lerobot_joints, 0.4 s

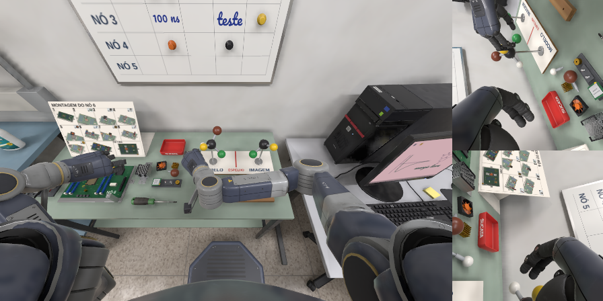R joints 5 54 -96 102 -9 -76 40, 444 115 992, 64 -14 -76, 51 81 28, 41, tips 15 19 124, 24 75 125, 6 75 125, -10 40 66, -21 39 60. L joints 93 29 -41 116 70 -102 -103, 381 404 1064, 63 30 -71, -30 94 13, 47, tips 15 -16 124, 23 -78 125, 7 -78 125, -10 -41 66, -22 -39 60. Torso joints 659. Base. Head 0 53. Camera 107 2 1512, 61 0 -80, 0 -100 0
{"right_j1.pos": 5.4, "right_j2.pos": 53.7, "right_j3.pos": -96.3, "right_j4.pos": 102.4, "right_j5.pos": -9.5, "right_j6.pos": -76.1, "right_j7.pos": 39.6, "right_grip.pos": 42, "right_thumb_x.pos": 14.8, "right_thumb_y.pos": 19.2, "right_thumb_z.pos": 124.4, "right_index_x.pos": 23.9, "right_index_y.pos": 74.5, "right_index_z.pos": 125.3, "right_middle_x.pos": 6.4, "right_middle_y.pos": 75.3, "right_middle_z.pos": 125.2, "right_ring_x.pos": -9.8, "right_ring_y.pos": 40.4, "right_ring_z.pos": 66.2, "right_little_x.pos": -21.2, "right_little_y.pos": 39.0, "right_little_z.pos": 59.9, "left_j1.pos": 92.9, "left_j2.pos": 29.3, "left_j3.pos": -40.6, "left_j4.pos": 116.5, "left_j5.pos": 70.3, "left_j6.pos": -102.1, "left_j7.pos": -103.1, "left_grip.pos": 49, "left_thumb_x.pos": 14.9, "left_thumb_y.pos": -15.6, "left_thumb_z.pos": 124.4, "left_index_x.pos": 23.2, "left_index_y.pos": -77.9, "left_index_z.pos": 125.3, "left_middle_x.pos": 6.7, "left_middle_y.pos": -77.8, "left_middle_z.pos": 125.3, "left_ring_x.pos": -10.0, "left_ring_y.pos": -40.6, "left_ring_z.pos": 65.8, "left_little_x.pos": -21.6, "left_little_y.pos": -38.9, "left_little_z.pos": 59.7, "t1.pos": 658.6, "forward.pos": 0.0, "left.pos": 0.0, "turn_left.pos": 0.0, "pan.pos": -0.1, "tilt.pos": 52.6}

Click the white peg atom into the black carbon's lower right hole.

{"right_j1.pos": -2.3, "right_j2.pos": 58.4, "right_j3.pos": -94.6, "right_j4.pos": 80.7, "right_j5.pos": 1.4, "right_j6.pos": -52.8, "right_j7.pos": 31.0, "right_grip.pos": 42, "right_thumb_x.pos": 14.8, "right_thumb_y.pos": 19.1, "right_thumb_z.pos": 124.4, "right_index_x.pos": 23.2, "right_index_y.pos": 74.1, "right_index_z.pos": 125.2, "right_middle_x.pos": 6.4, "right_middle_y.pos": 75.4, "right_middle_z.pos": 125.2, "right_ring_x.pos": -9.8, "right_ring_y.pos": 40.5, "right_ring_z.pos": 65.9, "right_little_x.pos": -21.2, "right_little_y.pos": 39.4, "right_little_z.pos": 59.3, "left_j1.pos": 92.2, "left_j2.pos": 32.4, "left_j3.pos": -39.4, "left_j4.pos": 113.4, "left_j5.pos": 71.7, "left_j6.pos": -101.3, "left_j7.pos": -103.7, "left_grip.pos": 49, "left_thumb_x.pos": 14.8, "left_thumb_y.pos": -15.7, "left_thumb_z.pos": 124.4, "left_index_x.pos": 23.2, "left_index_y.pos": -78.0, "left_index_z.pos": 125.3, "left_middle_x.pos": 6.6, "left_middle_y.pos": -77.3, "left_middle_z.pos": 125.2, "left_ring_x.pos": -10.0, "left_ring_y.pos": -40.7, "left_ring_z.pos": 66.0, "left_little_x.pos": -21.4, "left_little_y.pos": -38.9, "left_little_z.pos": 59.7, "t1.pos": 659.4, "forward.pos": 0.1, "left.pos": 0.0, "turn_left.pos": 0.0, "pan.pos": -0.1, "tilt.pos": 52.6}
